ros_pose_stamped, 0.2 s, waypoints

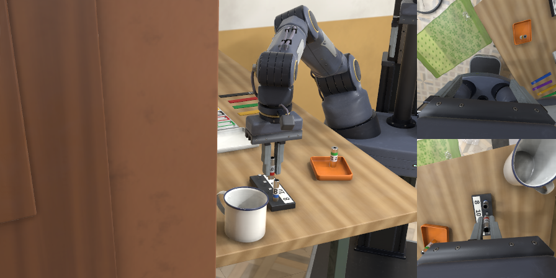R 636 -278 77, 0 0 -100, 54 -84 -1, 14. L 309 0 267, 0 0 -100, 0 -100 0, 110. Camera 1729 -79 653, -87 -27 -42, -30 95 0
right_pose: {position: {x: 0.6355, y: -0.2782, z: 0.0766}, orientation: {x: -0.960, y: -0.281, z: 0.000, w: 0.003}}
right_gripper: {position: 0.0135}
left_pose: {position: {x: 0.3086, y: 0.0001, z: 0.2669}, orientation: {x: -1.000, y: 0.000, z: 0.001, w: 0.001}}
left_gripper: {position: 0.1100}

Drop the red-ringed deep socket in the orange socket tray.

right_pose: {position: {x: 0.6356, y: -0.2784, z: 0.0803}, orientation: {x: -0.960, y: -0.281, z: 0.002, w: -0.001}}
right_gripper: {position: 0.0004}
left_pose: {position: {x: 0.3085, y: -0.0006, z: 0.2669}, orientation: {x: -1.000, y: 0.000, z: 0.000, w: 0.001}}
